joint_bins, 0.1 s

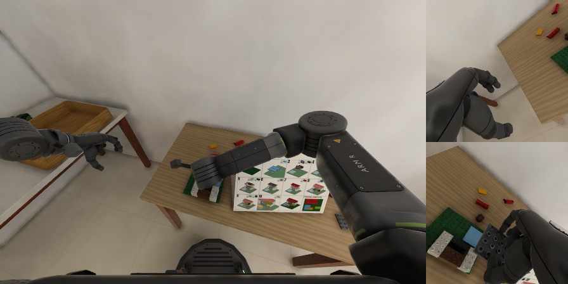R joints 84 12 -106 117 45 -98 123, 369 7 204, 0 0 -100, 97 -25 0, 32, tips 17 17 108, 15 82 112, 6 45 62, -10 43 56, -22 42 51. L joints 7 107 -18 126 82 -36 26, 373 369 313, 0 0 -100, -97 26 0, 68, tips 15 -5 124, 24 -89 126, 6 -88 125, -10 -40 66, -21 -39 60. Torso joints 370. Base. Head 0 47. Camera 72 3 721, 68 0 -73, 0 -100 0

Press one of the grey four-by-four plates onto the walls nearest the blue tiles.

122 125 120 121 120 134 131 44 128 128 128 128 128 128 128 128 128 128 128 128 128 128 128 127 127 128 128 126 128 129 181 128 128 128 128 128 128 128 128 128 128 128 128 128 128 128 130 128 128 128 128 128
